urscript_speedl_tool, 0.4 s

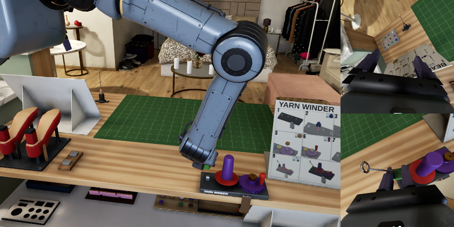R 143 568 809, 32 68 65, 90 0 -44, 25. L -497 251 1296, 0 83 56, 62 45 -65, 94. Base. Camera 661, 1 43 90, 100 -2 0

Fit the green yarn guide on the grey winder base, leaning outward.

speedl(in_tool([-0.035, 0.024, -0.004, 0.45, 0.00, -0.43]), a=5) # right
rq_move(255) # right
speedl(in_tool([0.000, 0.000, 0.000, 0.00, 0.00, 0.00]), a=5) # left
rq_move(0) # left
set_base([0.000, 0.000, 0.000])
